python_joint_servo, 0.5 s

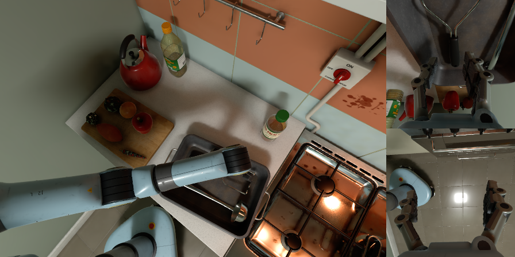R joints 20 10 97 24 -103 142, 509 -249 126, 21 23 -95, 70 -72 -2, 104. L joints 43 6 52 -9 -108 132, 535 351 86, -25 20 -95, -66 -75 1, 46. Torso joints 644. Camera 519 202 846, -5 36 -93, 99 -13 -10
right.servo_j([0.343, 0.179, 1.694, 0.419, -1.799, 2.478])
right.gripper.move(0.104)
left.servo_j([0.746, 0.113, 0.909, -0.152, -1.889, 2.298])
left.gripper.move(0.046)
torso.move(0.644)

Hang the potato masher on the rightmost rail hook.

left.servo_j([0.726, 0.120, 0.939, -0.087, -1.868, 2.395])
